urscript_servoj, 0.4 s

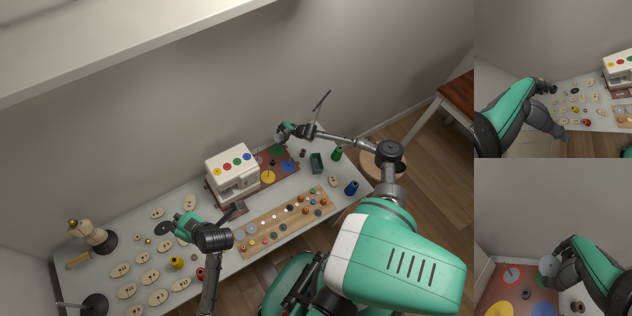R joints 60 74 -69 87 55 -40 75, 584 -453 177, 26 30 -91, 76 -65 1, 31, tips 15 14 125, 15 75 125, 6 45 63, -10 42 56, -22 42 51. L joints 110 43 -50 94 75 -115 43, 463 206 617, 0 0 -100, -100 0 0, 96, tips 15 12 123, 21 -106 124, 4 -106 125, -13 -107 122, -28 -104 102. Torso joints 298. Base. Camera 195 312 1507, 32 -36 -88, -79 -62 -4
servoj([1.0390, 1.2854, -1.2043, 1.5107, 0.9585, -0.6895, 1.3130]) # right
rq_move(173) # right
set_thumb([0.015, 0.014, 0.125]) # right
set_index([0.015, 0.075, 0.125]) # right
set_middle([0.006, 0.045, 0.063]) # right
set_ring([-0.010, 0.042, 0.056]) # right
set_little([-0.022, 0.042, 0.051]) # right
servoj([1.9239, 0.7448, -0.8778, 1.6396, 1.3097, -2.0127, 0.7427]) # left
rq_move(0) # left
set_thumb([0.015, 0.012, 0.123]) # left
set_index([0.021, -0.106, 0.124]) # left
set_middle([0.004, -0.106, 0.125]) # left
set_ring([-0.013, -0.107, 0.122]) # left
set_little([-0.028, -0.104, 0.102]) # left
set_torso([0.298])
set_base([0.000, 0.000, 0.0000])

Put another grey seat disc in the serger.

servoj([1.0163, 1.2354, -1.2092, 1.4101, 0.9599, -0.6354, 1.2770]) # right
rq_move(214) # right
set_thumb([0.016, 0.024, 0.124]) # right
set_index([0.016, 0.066, 0.124]) # right
set_ring([-0.010, 0.042, 0.057]) # right
set_little([-0.021, 0.042, 0.051]) # right
